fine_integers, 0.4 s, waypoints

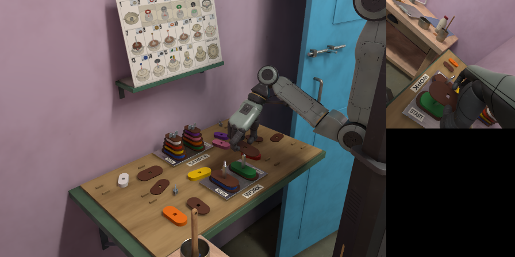R 272 283 127, 7 3 -100, -44 90 0, 28, tips 21 24 131, 22 89 132, 8 52 84, -13 49 75. Base. Camera -732 757 777, 85 -25 -46, -29 -96 -2
27154,28264,12652,-6915,29924,212,2791,2132,2355,13093,2170,8886,13182,825,5225,8408,-1334,4922,7482,0,0,0

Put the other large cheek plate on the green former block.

27355,28311,11580,-7226,30715,95,2432,2132,2611,13030,2189,8658,13119,827,5224,8418,-1332,4921,7491,6,0,2
